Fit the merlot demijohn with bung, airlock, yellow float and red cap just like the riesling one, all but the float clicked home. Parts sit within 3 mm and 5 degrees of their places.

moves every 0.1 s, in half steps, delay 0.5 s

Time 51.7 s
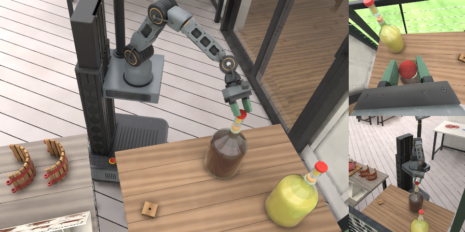C551 R589737447535559427410500456042e506686534

R498482498
R498482498
R500486498
hold
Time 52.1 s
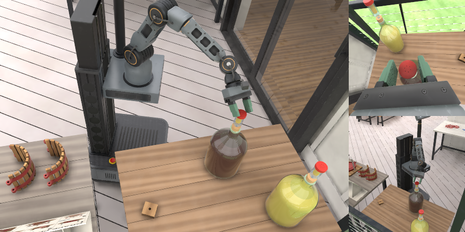C551 R589737447535559428410500456050e506686534

hold
R500500500
R500500500500500500470
hold
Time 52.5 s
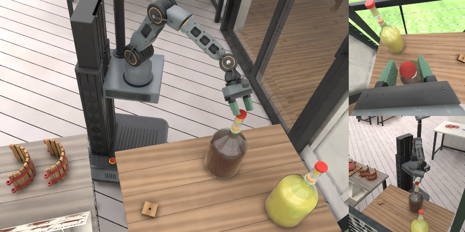C551 R589734447535559428410500456050e505686534

hold
hold
hold
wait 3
R500504500
